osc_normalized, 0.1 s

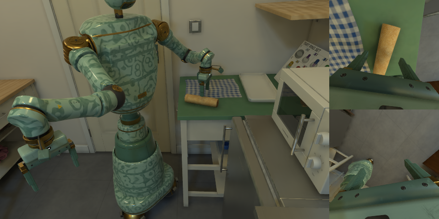R 409 -549 1016, 0 0 -100, 0 -100 0, 110. L 306 343 908, -1 0 -100, 30 -96 0, 87. Base. Camera 976 -632 1478, -63 60 -50, 72 70 -7

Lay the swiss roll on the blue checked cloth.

[0.000, 0.000, 0.000, 0.000, 0.000, 0.000, -1.00, -0.012, -0.007, -0.043, 0.000, 0.000, 0.000, -0.51, 0.000, 0.000, 0.000]
